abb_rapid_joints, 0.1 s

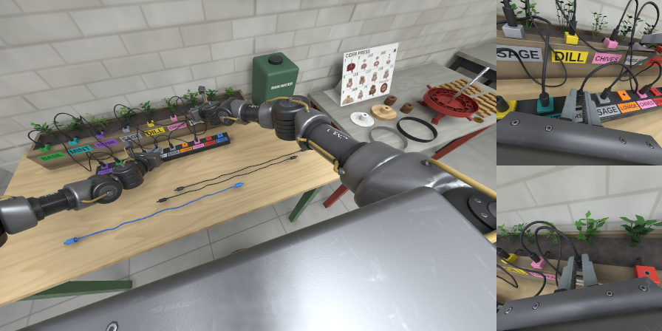R joints 73 3 -98 48 -7 -22 -86, 819 15 135, 84 36 -42, 39 -92 0, 12. L joints 67 40 -110 89 16 -33 -94, 691 223 59, 87 -27 -42, -29 -96 0, 12. Torso joints 749. Base. Camera 106 -24 634, 54 -17 -83, -31 -95 0
T_ROB_R: MoveAbsJ [73.4,3.1,-97.9,47.9,-7.0,-22.3,-86.4], vmax, fine, tool0;
T_ROB_R: g_MoveTo 12.1;
T_ROB_L: MoveAbsJ [67.0,40.1,-109.9,88.7,15.9,-33.1,-93.9], vmax, fine, tool0;
T_ROB_L: g_MoveTo 12.1;
Set_torso [748.9];
Set_base [0.0,0.0,0.0];

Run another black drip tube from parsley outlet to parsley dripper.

T_ROB_R: MoveAbsJ [72.6,0.4,-98.0,41.1,-10.0,-18.1,-86.5], vmax, fine, tool0;
T_ROB_R: g_MoveTo 0.0;
T_ROB_L: MoveAbsJ [66.8,38.8,-109.9,85.7,11.6,-31.5,-91.3], vmax, fine, tool0;
T_ROB_L: g_MoveTo 0.0;
Set_torso [746.2];
